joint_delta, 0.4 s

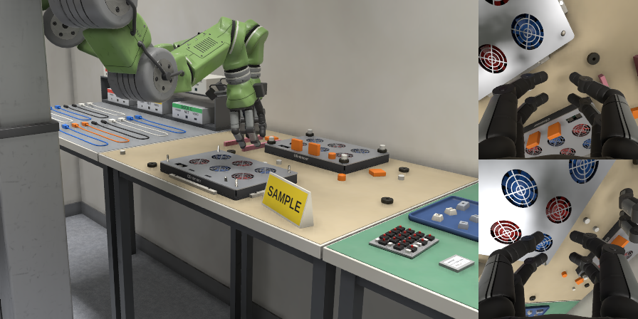R joints -19 -47 75 79 30 -110 24, 433 -103 103, 30 0 -95, 82 51 26, 36, tips 19 -28 147, 18 25 147, -18 25 147, -18 -25 147. L joints -23 8 46 51 128 133 29, 529 22 83, 0 4 -100, 55 84 3, 30, tips 18 23 147, 18 -23 146, -18 -23 146, -18 23 147. Torso joints 745. Base. Camera -424 -1016 382, 64 72 -26, 75 -66 1

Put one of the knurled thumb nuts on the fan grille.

R610613466430554476184495t500504500i500499500m500499500r500502500 L534501450572463541854501t500500500i500499501m500499501r500501500 B500500500
